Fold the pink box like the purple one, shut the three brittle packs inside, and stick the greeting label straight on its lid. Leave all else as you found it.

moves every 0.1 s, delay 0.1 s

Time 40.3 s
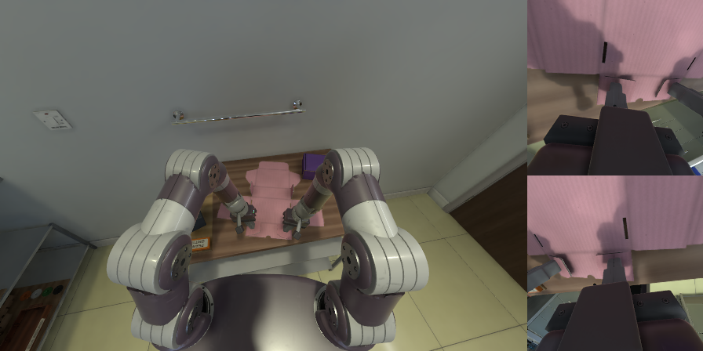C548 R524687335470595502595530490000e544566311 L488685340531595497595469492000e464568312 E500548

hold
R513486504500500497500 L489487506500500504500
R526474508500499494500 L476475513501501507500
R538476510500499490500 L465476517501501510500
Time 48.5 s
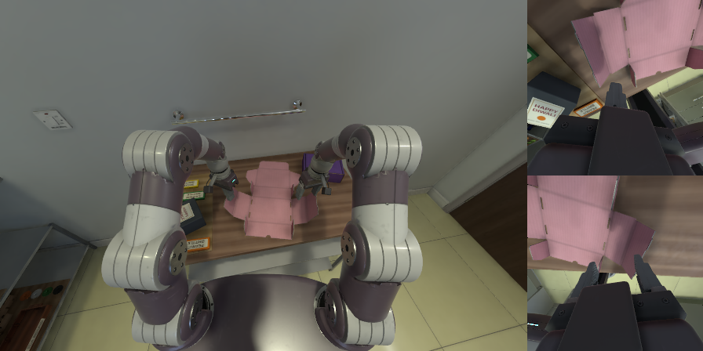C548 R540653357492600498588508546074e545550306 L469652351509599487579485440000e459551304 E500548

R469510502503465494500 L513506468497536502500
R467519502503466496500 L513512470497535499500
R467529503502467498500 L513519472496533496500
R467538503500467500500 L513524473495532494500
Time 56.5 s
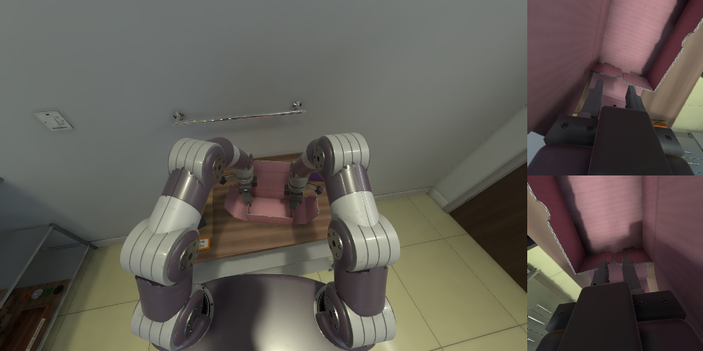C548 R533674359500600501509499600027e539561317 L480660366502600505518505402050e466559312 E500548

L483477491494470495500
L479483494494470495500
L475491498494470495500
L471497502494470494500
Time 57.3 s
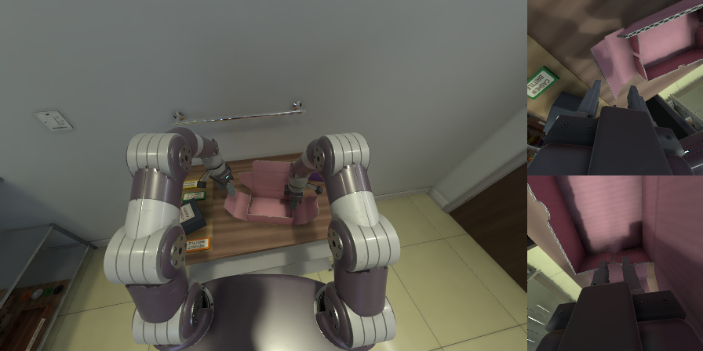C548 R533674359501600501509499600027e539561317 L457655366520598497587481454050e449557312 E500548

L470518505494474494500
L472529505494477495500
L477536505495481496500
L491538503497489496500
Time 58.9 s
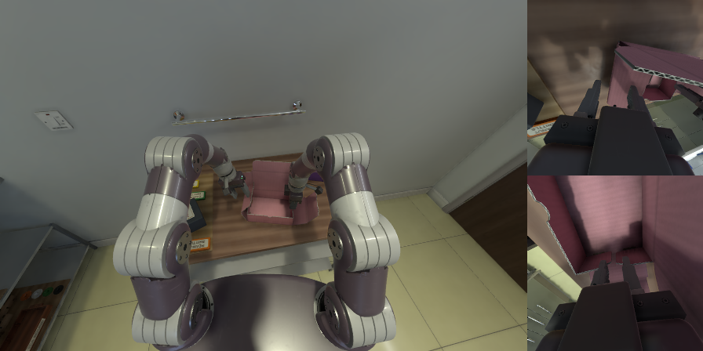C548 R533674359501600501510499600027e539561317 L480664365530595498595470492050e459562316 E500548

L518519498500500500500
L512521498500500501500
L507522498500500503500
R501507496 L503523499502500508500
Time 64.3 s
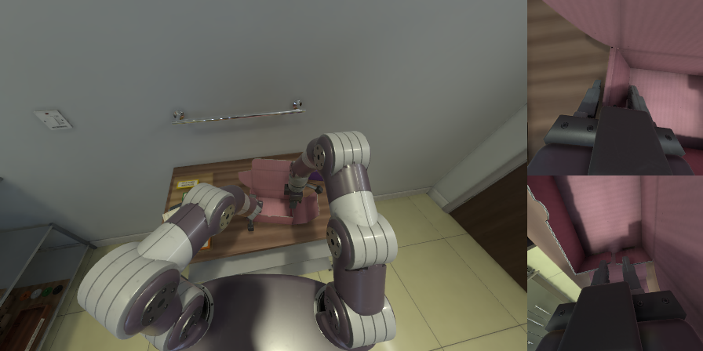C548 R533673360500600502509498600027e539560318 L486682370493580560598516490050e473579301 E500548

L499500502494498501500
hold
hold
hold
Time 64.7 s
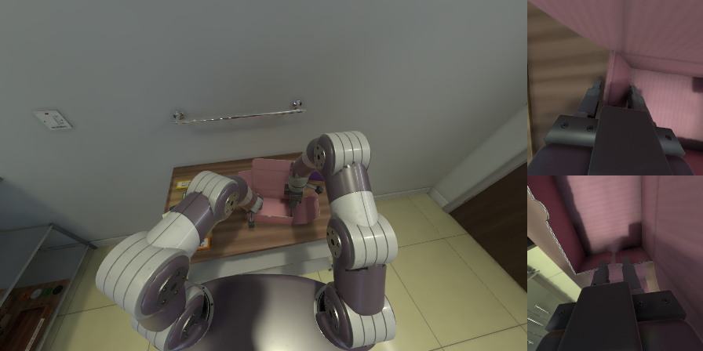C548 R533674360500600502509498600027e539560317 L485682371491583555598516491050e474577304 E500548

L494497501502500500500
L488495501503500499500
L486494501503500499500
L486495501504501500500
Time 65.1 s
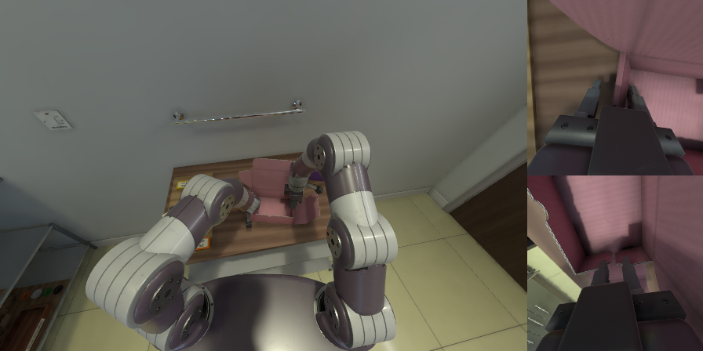C548 R533674360500600502509498600027e539560317 L480680371493581559598515492051e470577301 E500548

L491502500507501500500
Re499505505 L495510499509501500500e495519488
L496514498e499516497
R502507496e500506505 L497518497502501501500e500515501
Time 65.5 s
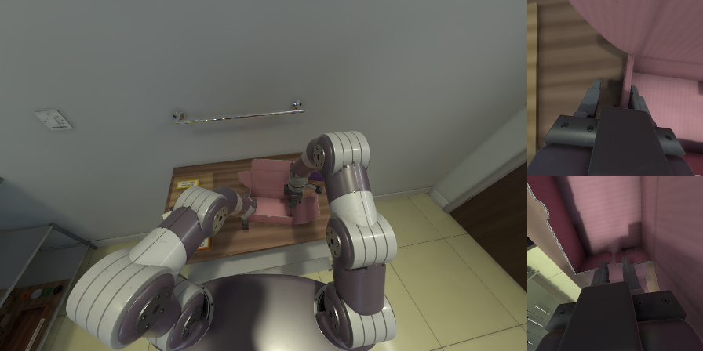C548 R532674360500600502509498600027e539560318 L479681372494575565599515492050e468581298 E500548

R502497496 L497517497502501501500e499515499
R501488496
R500488499
hold
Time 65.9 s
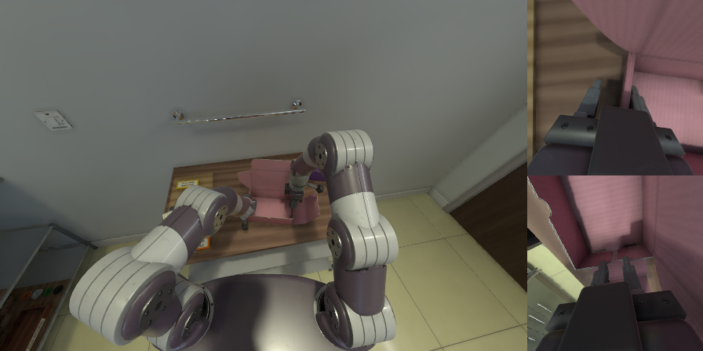C548 R533670359500600500509500600028e539558316 L479682372495577564599514492050e468581299 E500548

hold
hold
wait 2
R498500502
hold
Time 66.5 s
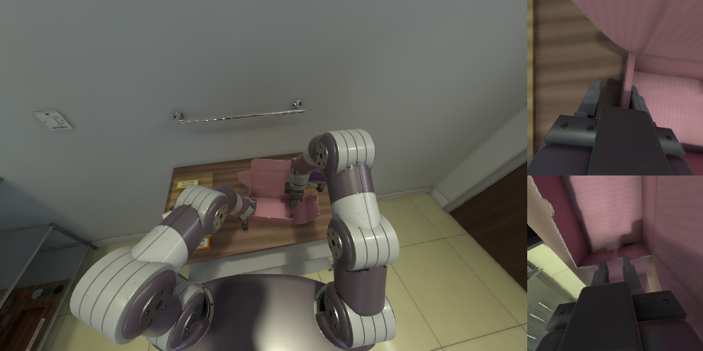C548 R533670359500600500509500600028e539558316 L479682372495577564599514491050e468581299 E500548

hold
hold
L497509498504501502492
L497504498
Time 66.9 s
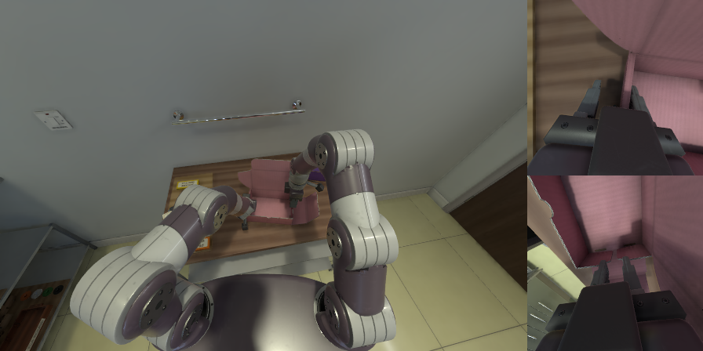C548 R532670359500600500509500600028e539558316 L479682372495577563599513491042e467580298 E500548

L497504499
hold
L498510498e503512500
L498515498e504515503
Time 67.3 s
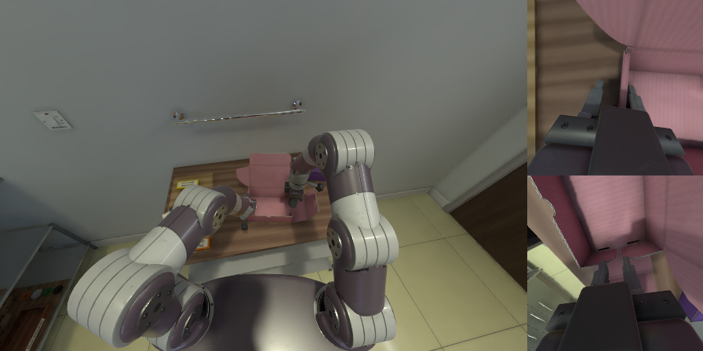C548 R532670359500600500509500600028e539558316 L479682372495576565599514491042e468581298 E500548

L498516498
hold
hold
hold
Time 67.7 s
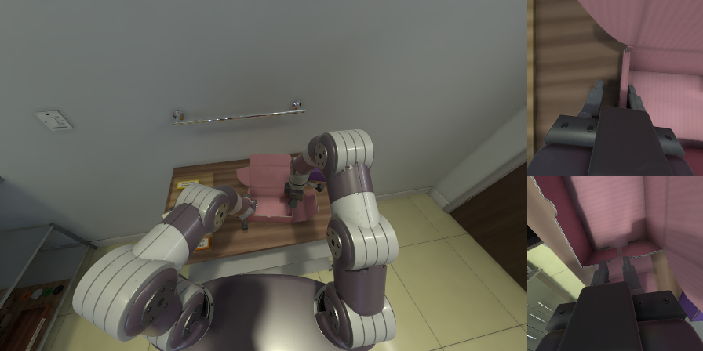C548 R532670359500600500509500600028e539558316 L479683372495577564599513491042e468581300 E500548

hold
hold
hold
hold
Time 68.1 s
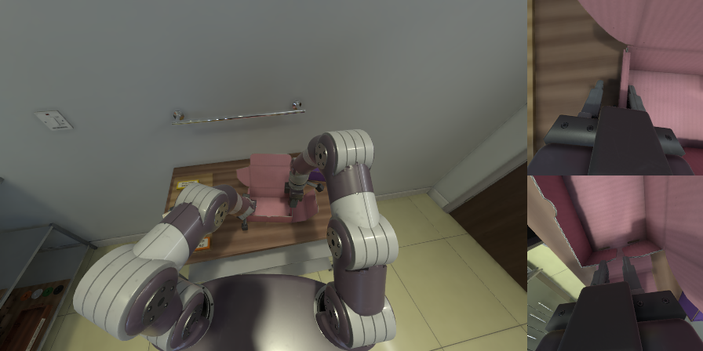C548 R532670359500600500509500600028e539558316 L479683372495577563599513491042e468580300 E500548

hold
hold
R497503506500497500508
R496506511500495500500
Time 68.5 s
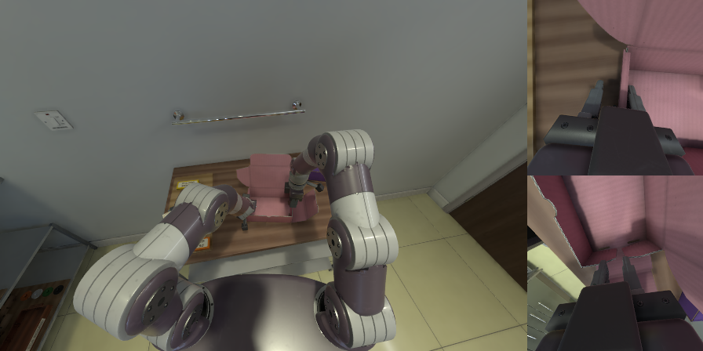C548 R532670359500600500509500600028e539559317 L479683372495577563599513491042e468581300 E500548

R496510509500496500500
R498513504 L497512499
R499509500 L497505499
Re500504502 L498497499e502499498
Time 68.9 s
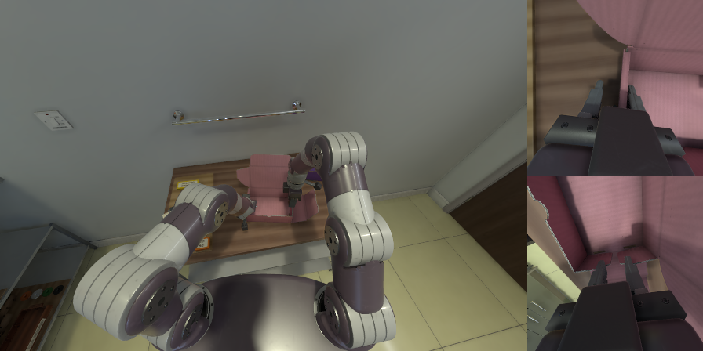C548 R531673363500600500504500600034e538562319 L479682372495577564599514491042e468580300 E500548

L498497499
hold
L499500500
L499500500502500501500
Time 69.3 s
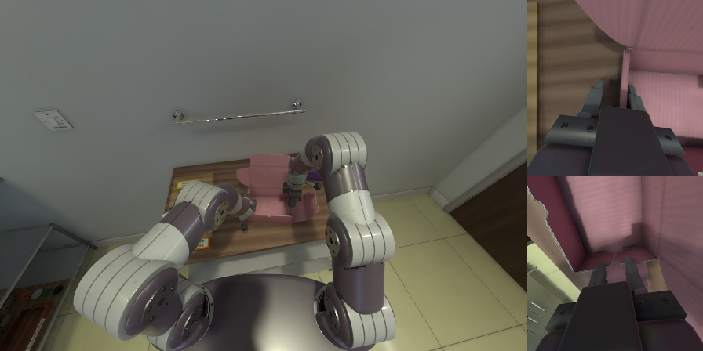C548 R532673362500600500504500600034e538561319 L479681371494576565599515491042e468579299 E500548

hold
L499501500
R499507499499500500493
R499508499
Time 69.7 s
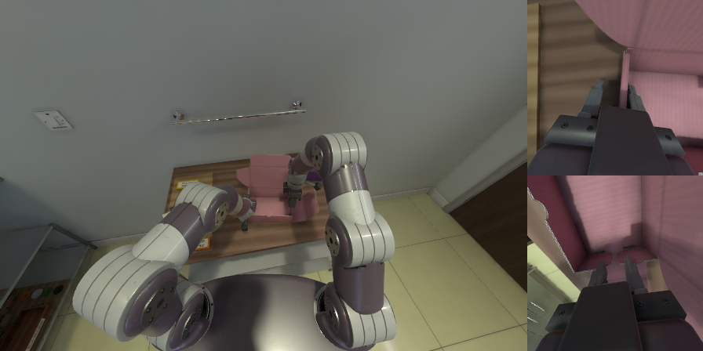C548 R532674362500600500504500600026e538562319 L479681371494575566598515492042e469579299 E500548

R500507499
R500507498
R500508498
hold
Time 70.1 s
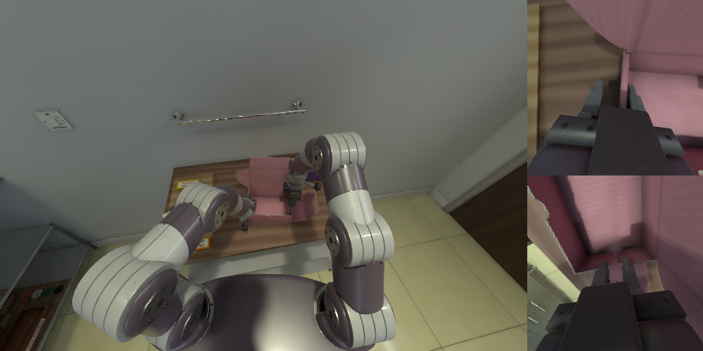C548 R532674362500600500504500600025e538562319 L479681371494575566598515492042e469579299 E500548

hold
L496503499501497500508
L494505498501495500500
L495510498500496501500
R500506498 L497514499
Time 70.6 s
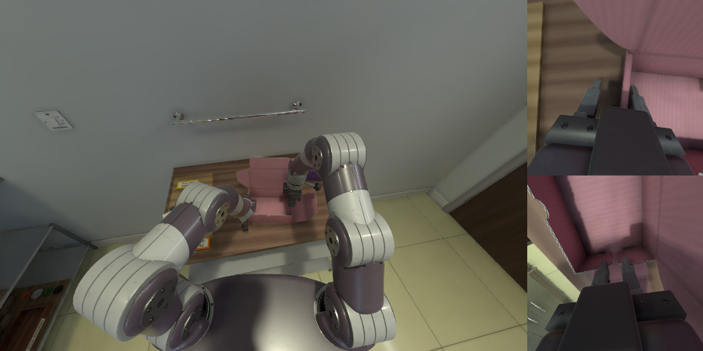C548 R532674362500600501504499600025e538562319 L478682371491575566599515496050e469580300 E500548

R500497499 L498514499
R500489500
R499489500
R499495500
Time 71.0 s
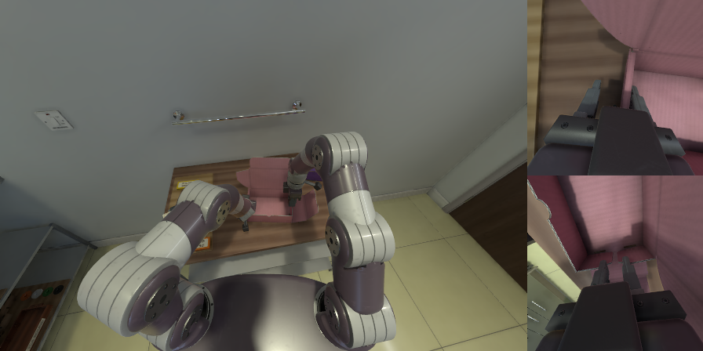C548 R532671362500600500504500600027e538560318 L478682371491576564599514497050e469579301 E500548

hold
hold
hold
R503484499500509500523 L498508501
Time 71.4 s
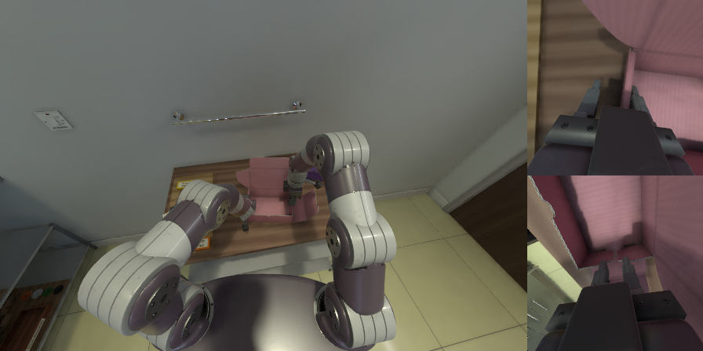C548 R532671362500600500504500600027e538560318 L478683371491577564599514496050e469579301 E500548

R507468497500520501500 L498506501
R511468495499526503500
R514474495499529504500
R516478495499531504500
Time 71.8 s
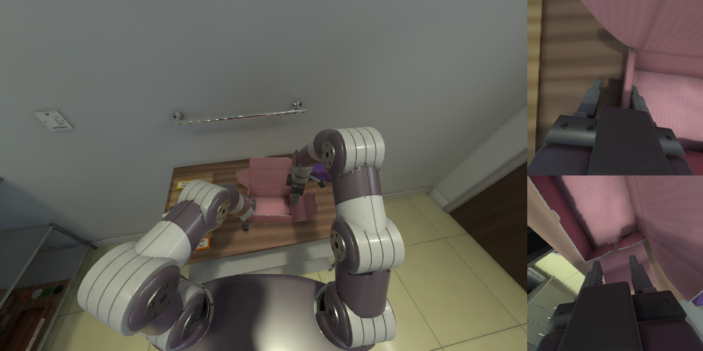C548 R535659360497600500534501594050e543552311 L478682371491576564599515497050e469579301 E500548

R519482495498530505500
R525491498496530506500
R530499500495530507500
R532503501495529507500
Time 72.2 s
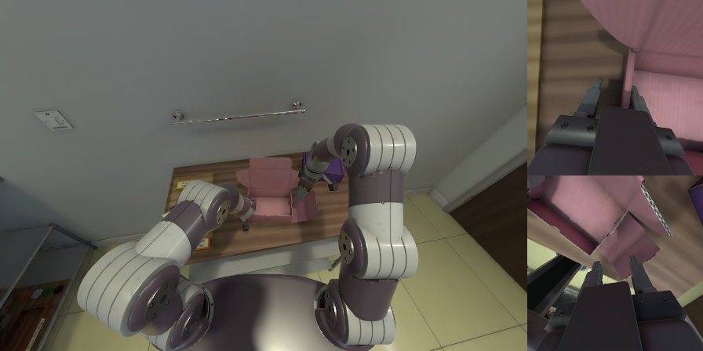C548 R545653359489599499573509568050e551550308 L478682371491576564599515497050e469579301 E500548

R532504501495529507500
R532503501496529507500
R532506501495529506500
R532519502494527506500
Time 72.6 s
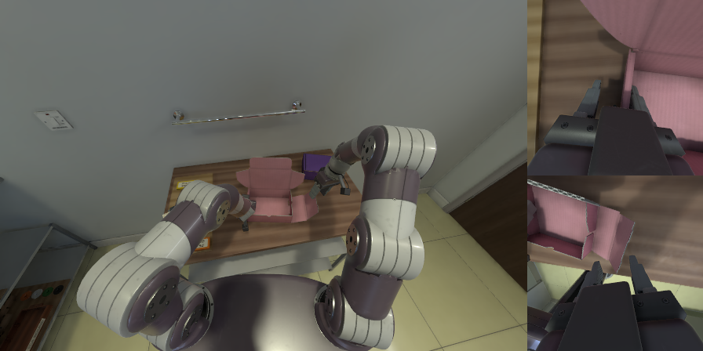C548 R559655359477597500593522529050e561553310 L477682371491576564599515496050e469579300 E500548

R530533503494523506500
R519541503496516505500
R505539502498509503500
R489523501500503503500
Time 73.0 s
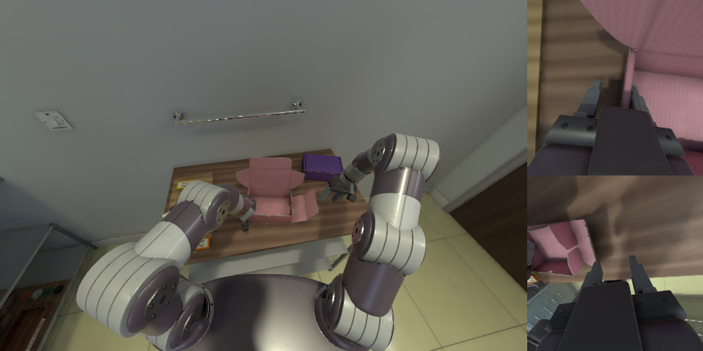C548 R570669360468595500595532498050e571565317 L477682371491576564599515496050e469579300 E500548

R478505501501500505500
R470487501501500504500
R466477501500500502500
R462476501500499499500
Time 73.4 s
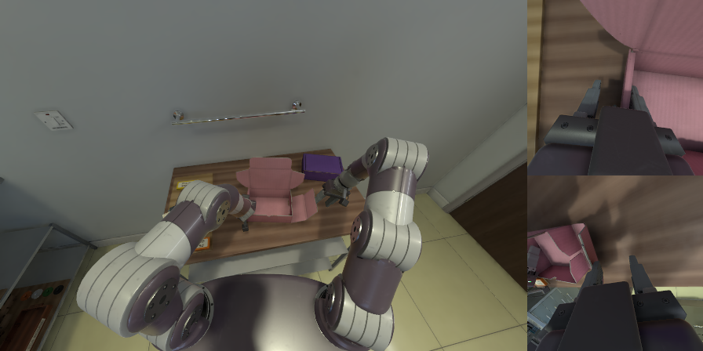C548 R560670360463593502593537496050e566562316 L477682371491576564599515496050e469579300 E500548

R460480502500499497500
R459487502500500496500
R459495502500500496500
R461502502
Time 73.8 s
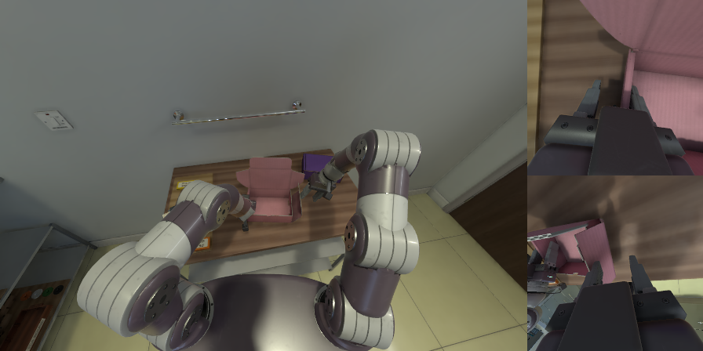C548 R544662361468595502595532496050e554556314 L478682371491576564599515496050e469579301 E500548

R465508502
R473515502
R480520501
R487521501499500500500
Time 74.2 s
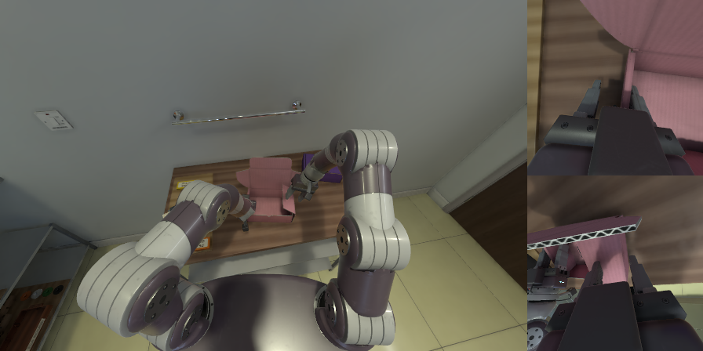C548 R530667362469595501595531497050e547559317 L478682371491576564599515496050e469579300 E500548

R492522500500500498500
R497524501501500493500
R501523501502501487500
R504517503506501483500
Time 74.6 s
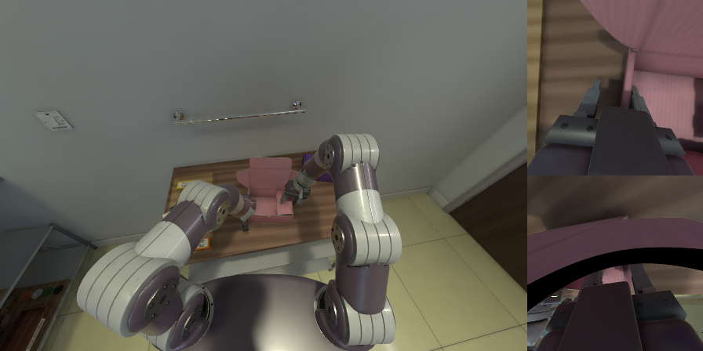C548 R528677362476597502597524496050e543565321 L478682371491576564599515496050e469579300 E500548

R506512504510501481500
R507508505512501481500
R504505507513500485500
R502502507513500489500
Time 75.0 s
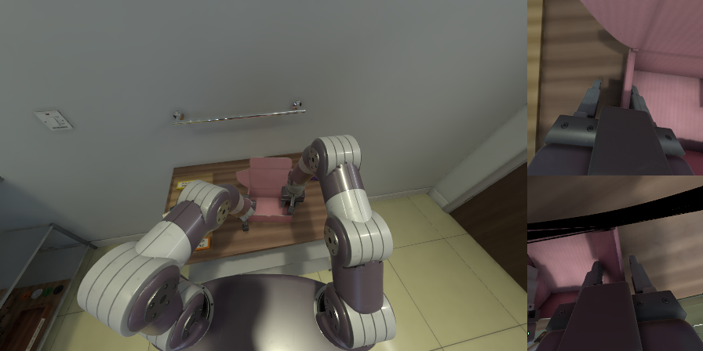C548 R530682364503599517600498497050e535565320 L478682371491576564599515496050e469579301 E500548

R502502506513500490500
R502501507516499492500
R501501508519498495500
R502502506520498496500
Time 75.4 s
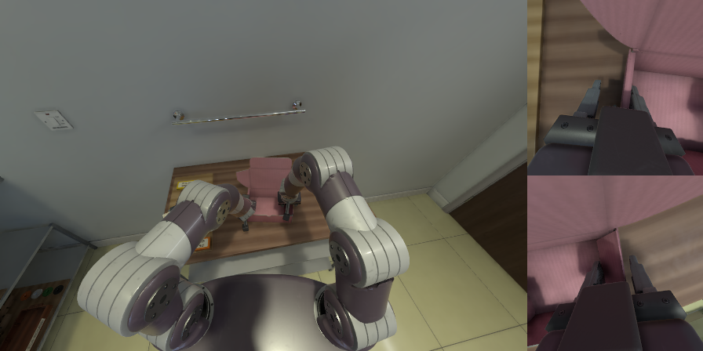C548 R530683367514591538599487497050e533572308 L478682371491576564599515497050e470579301 E500548

R501502503515498497500e503521473
R501502501507499499500
hold
hold
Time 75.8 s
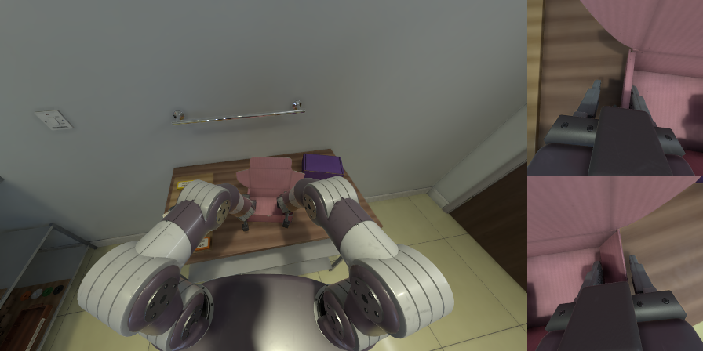C548 R530683368514583554599485496050e534577300 L478682371491576564599515497050e469579301 E500548

R502500499501500499500
R505497498507499499500e504503489
R506494498512498499500
R503500498509499499500
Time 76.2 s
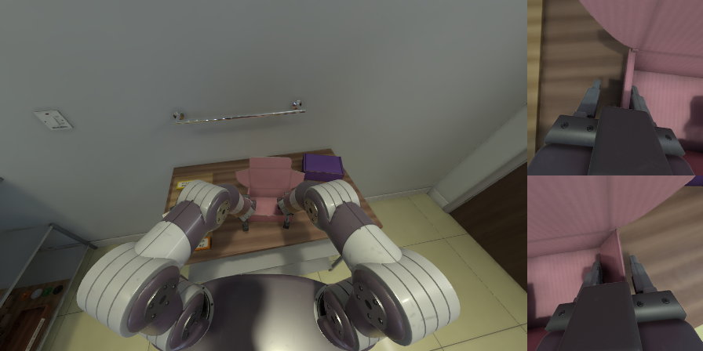C548 R531681367514579560599485497051e536578295 L478682371492576564599514496051e469579300 E500548

R500507500504500499500
R497512500e495508507
R495514499e494507509
R496514499e495509506
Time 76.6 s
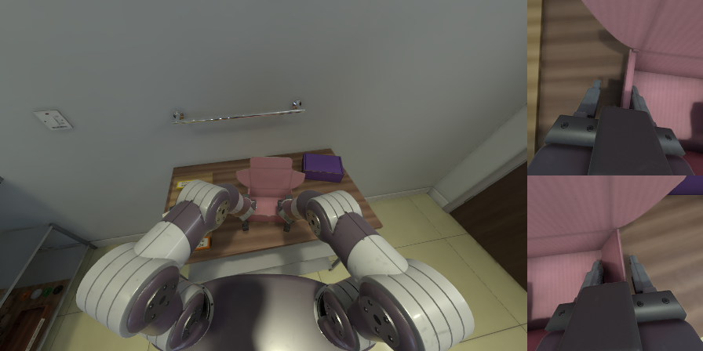C548 R530683368513575565599485497050e534581297 L477682372491576565599515496050e469580301 E500548

hold
hold
R500509500
hold
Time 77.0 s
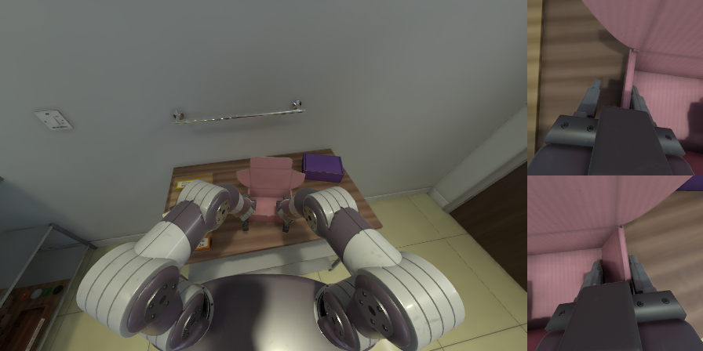C548 R530684368514576564599485497050e534581298 L478682371491576565599514496051e469579301 E500548

R500507500502501500510
R498507500
R496507500e496507502
R495508500e494507504
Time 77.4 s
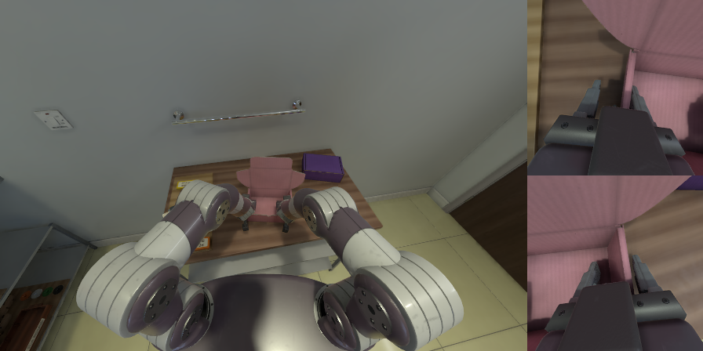C548 R529684368513576564599485497060e533581298 L478682372491576565599515496050e469579301 E500548

R495509500e494508503
Re496508501
hold
hold
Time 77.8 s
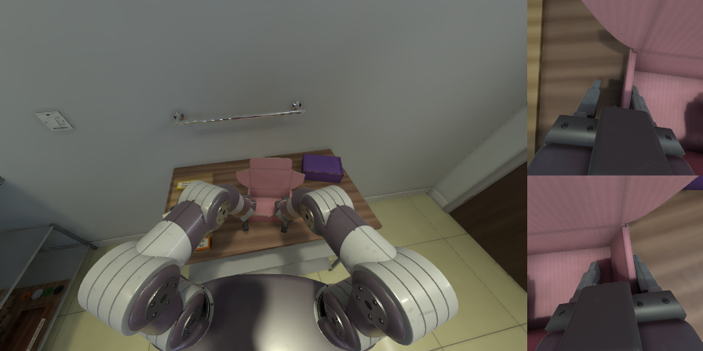C548 R528685368513576564599485498060e532581299 L478683371491576565599515496051e469580301 E500548

hold
R501501500501502500490
R503497501499502500500
R505497500494502499500
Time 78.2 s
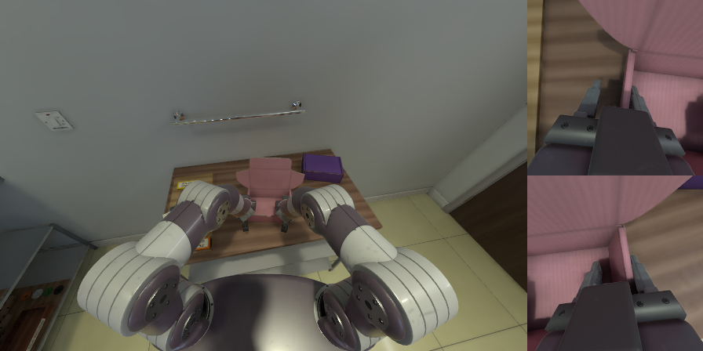C548 R529685367513577562599485497050e533580299 L477683371491576564599515496050e469580301 E500548

R508497501490502499500
R506499501493502500500
R503500501498501500500
hold
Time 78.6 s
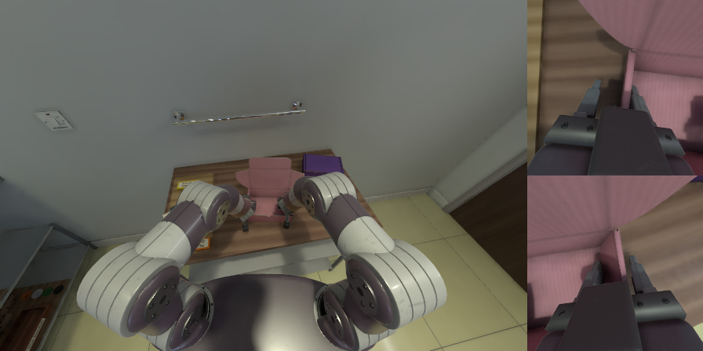C548 R531684368515583554599485496050e533576303 L478683371491576564599515496050e469580300 E500548

hold
R505499500
R510497500502500500500
R511496499
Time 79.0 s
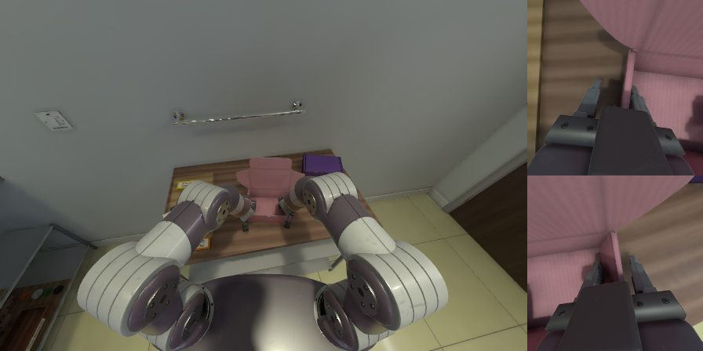C548 R533683368515582555599485496050e535576302 L478683371491576564599515496050e469580300 E500548

R511496499502500499500
R511497500502499499500
R511498500503500500500
R508503500506500500500e504509492
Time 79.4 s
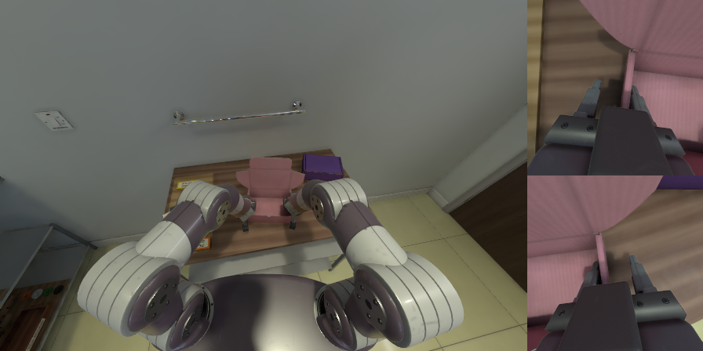C548 R537682367514580558599485497052e538576298 L478683371491576565599514496051e470580301 E500548

R505509501509499499500
R504514500507499498500e500517500
R505517499
R505516498
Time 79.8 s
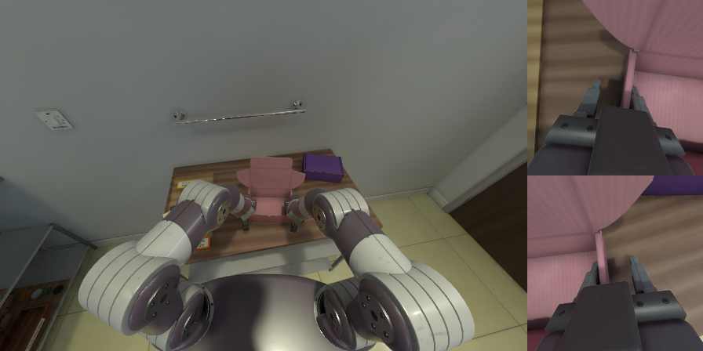C548 R537683368512575565599487497051e539580297 L478682372491576564599515497051e470580301 E500548

hold
R505513499
hold
R505511499 L498507500
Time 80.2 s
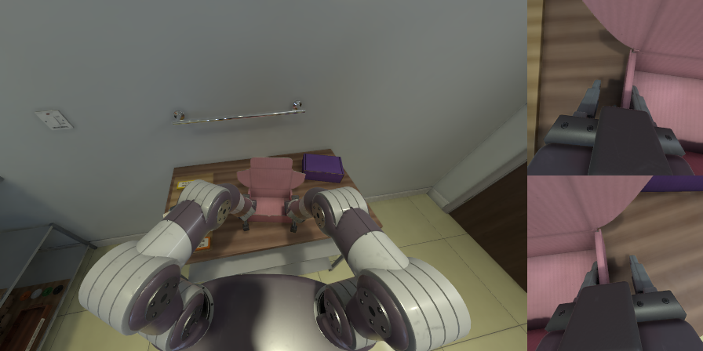C548 R538684368512576564599487497051e539580298 L478682372491576564599514497051e470579301 E500548

R502506500 L500503500
R499499500 L502499499
R497493500 L503494500
R495488500 L504492499
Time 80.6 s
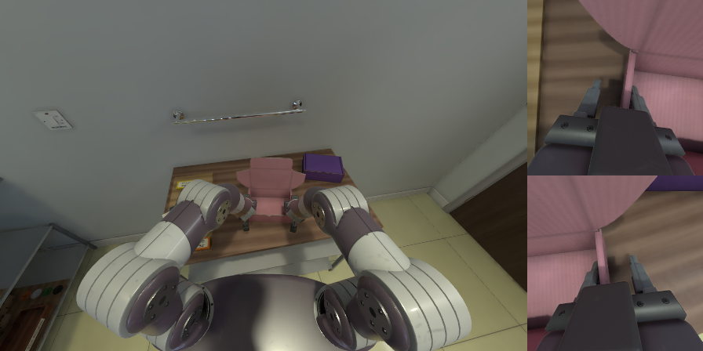C548 R537682366513576564599486497050e538578296 L478681370491576565599515497050e470578299 E500548

R495491500 L503494499
L502497499
hold
R500499499
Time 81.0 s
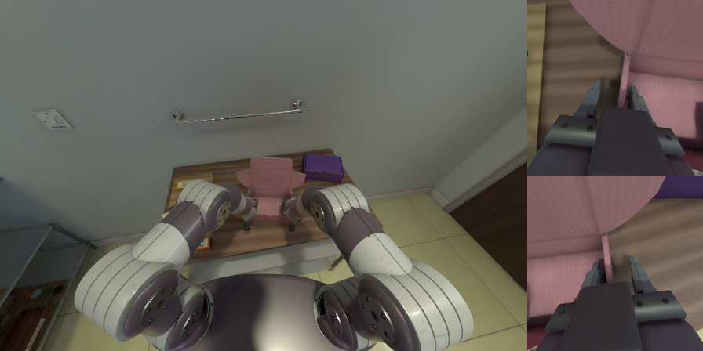C548 R536680367514575565599484497050e537577295 L480679370490575566599516497050e471577299 E500548

hold
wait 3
R500500499
R501500498
hold
